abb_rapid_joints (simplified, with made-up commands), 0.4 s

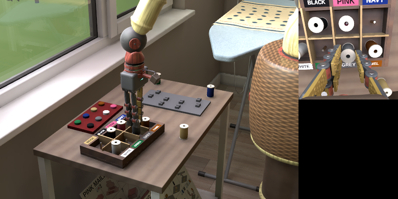R joints -33 34 33 86 -1 27 39, 515 314 830, 0 -1 -100, -10 -100 1, 27. Torso joints 291. Camera -85 1468 1541, 39 -81 -44, -90 -43 -1
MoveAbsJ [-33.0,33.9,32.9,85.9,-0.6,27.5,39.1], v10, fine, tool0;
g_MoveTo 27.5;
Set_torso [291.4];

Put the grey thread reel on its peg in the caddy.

MoveAbsJ [-33.0,35.6,33.5,84.9,-0.6,25.9,39.2], v50, fine, tool0;
g_MoveTo 19.9;
